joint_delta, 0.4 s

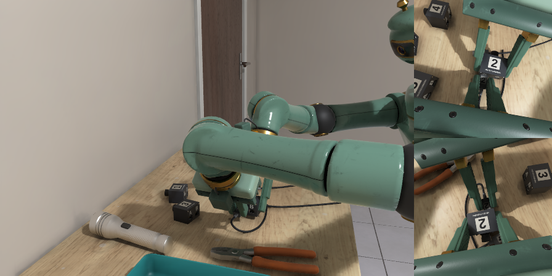R joints 109 -22 -68 56 -129 86 -33, 576 274 828, 9 56 -82, 99 -15 1, 45. L joints 134 63 -108 86 -75 98 -110, 593 308 830, -8 -60 -80, -99 14 -1, 14. Torso joints 73. Camera 449 946 1153, 29 -92 -26, -95 -30 -3

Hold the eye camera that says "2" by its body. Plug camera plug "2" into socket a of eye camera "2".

R497493503492501488495490 L495501500483504517473486
